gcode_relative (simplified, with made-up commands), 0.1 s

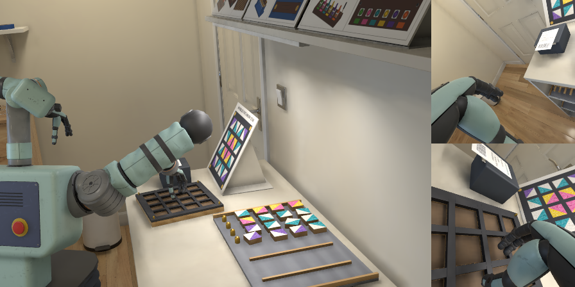R 485 -298 47, -1 0 -100, 98 -20 -1, 41, tips 13 12 105, 17 66 105, 4 66 105. L 402 54 275, 0 0 -100, -100 0 0, 81, tips 13 10 103, 18 -89 104, 3 -90 105. Base. Camera -1067 -868 717, 92 25 -29, 24 -97 -8

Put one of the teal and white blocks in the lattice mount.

T1 G91 G1 X0.0 Y0.0 Z0.0 A0.0 B0.0 C0.0 S41.2
